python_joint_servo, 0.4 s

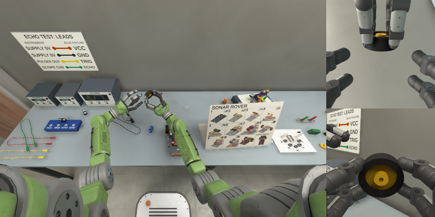R joints -17 7 8 73 130 -33 -27, 652 82 1033, 73 65 22, 64 -76 10, 37, tips 19 -25 146, 18 27 146, -18 27 146, -18 -26 146. L joints 20 -7 50 42 122 -84 -87, 637 148 1034, 64 -76 10, 24 7 -97, 74, tips 18 45 146, 18 -45 147, -18 -44 147, -18 45 147. Torso joints 758. Base. Head 0 52. Camera 109 1 1598, 62 0 -79, 0 -100 0
right.servo_j([-0.293, 0.122, 0.143, 1.275, 2.271, -0.577, -0.470])
right.gripper.move(0.037)
right.move_thumb(0.019, -0.025, 0.146)
right.move_index(0.018, 0.027, 0.146)
right.move_middle(-0.018, 0.027, 0.146)
right.move_ring(-0.018, -0.026, 0.146)
left.servo_j([0.345, -0.128, 0.864, 0.736, 2.134, -1.461, -1.525])
left.gripper.move(0.074)
left.move_thumb(0.018, 0.045, 0.146)
left.move_index(0.018, -0.045, 0.147)
left.move_middle(-0.018, -0.044, 0.147)
left.move_ring(-0.018, 0.045, 0.147)
torso.move(0.758)
base.move(0.000, 0.000, 0.000)
head.move(0.000, 0.902)

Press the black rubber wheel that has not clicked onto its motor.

right.servo_j([-0.292, 0.124, 0.142, 1.271, 2.277, -0.585, -0.470])
right.gripper.move(0.022)
right.move_thumb(0.019, -0.012, 0.142)
right.move_index(0.018, 0.007, 0.140)
right.move_middle(-0.018, 0.008, 0.140)
right.move_ring(-0.018, -0.007, 0.140)
left.servo_j([0.334, -0.124, 0.860, 0.734, 2.134, -1.443, -1.534])
left.gripper.move(0.075)
left.move_middle(-0.018, -0.045, 0.147)
